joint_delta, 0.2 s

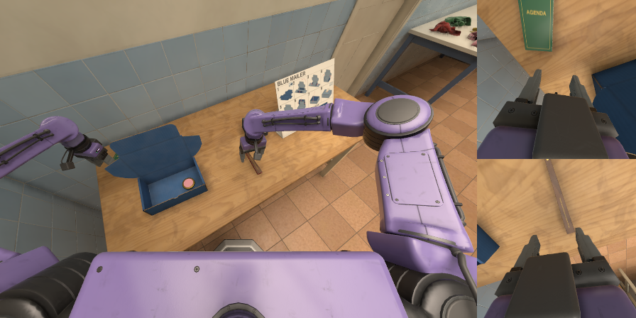R joints 104 17 56 88 -54 -72 67, 512 -57 107, 1 0 -100, 27 -96 0, 73. L joints 120 79 41 82 -57 -84 15, 467 559 121, 1 0 -100, -14 -99 0, 58. Torso joints 777. Base. Head 0 57. Camera 119 0 700, 54 0 -84, 0 -100 0

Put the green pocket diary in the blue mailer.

R499499500498501499499500 L407426509378550641410536 B500500500
